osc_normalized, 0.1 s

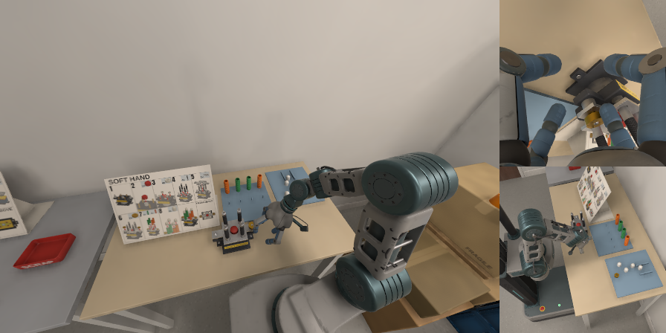R 346 25 90, -1 44 -90, -4 90 44, 70, tips 0 -45 157, 44 0 157, 0 44 157, -44 0 157. Base. Camera 22 148 748, 74 -13 -67, -17 -99 0

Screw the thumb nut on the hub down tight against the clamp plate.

[0.029, 0.070, 0.000, 0.000, 0.000, 0.000, 0.13, 0.000, 0.000, 0.000, 0.000, 0.000, 0.000, 0.000, 0.000, 0.000, 0.000, 0.000, 0.000, 0.000, 0.000, 0.000]
